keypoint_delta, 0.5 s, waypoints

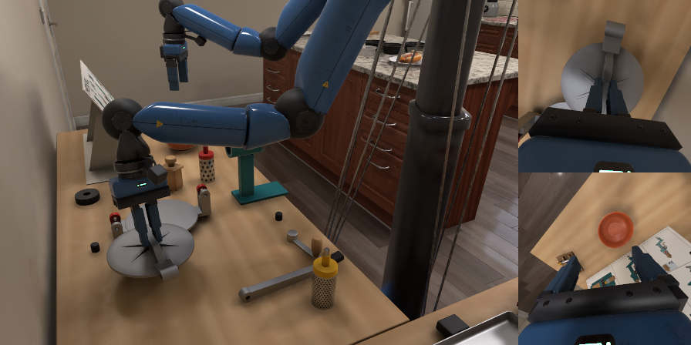R -259 320 1285, 0 100 0, -11 0 -99, 94. L -208 449 627, 14 97 -22, -85 0 -52, 14. Base. Camera 532, 0 45 89, 100 1 0

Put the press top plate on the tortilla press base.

R502499501499501499499500499 L509492524487500506469501478 B500500500
